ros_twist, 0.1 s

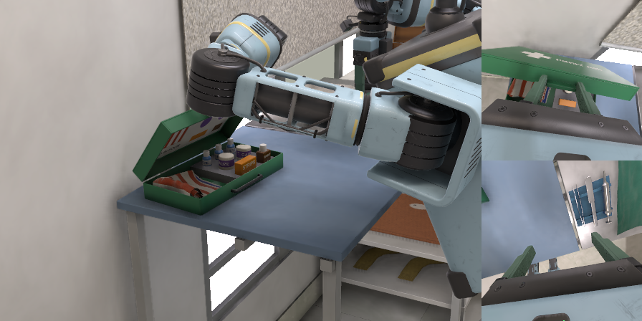R 374 -305 174, 0 -1 -100, -7 -100 1, 110. L 586 49 191, 63 -4 -78, -7 -100 0, 55. Base. Camera -302 1310 668, 51 -78 -37, -84 -54 -4

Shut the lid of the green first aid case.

right_twist: {linear: {x: 0.000, y: 0.000, z: 0.000}, angular: {x: 0.00, y: 0.00, z: 0.00}}
right_gripper: {position: 0.110}
left_twist: {linear: {x: -0.112, y: 0.007, z: -0.100}, angular: {x: 0.02, y: -0.19, z: 0.03}}
left_gripper: {position: 0.052}
cmd_vel: {linear: {x: 0.000, y: 0.000}, angular: {z: 0.00}}
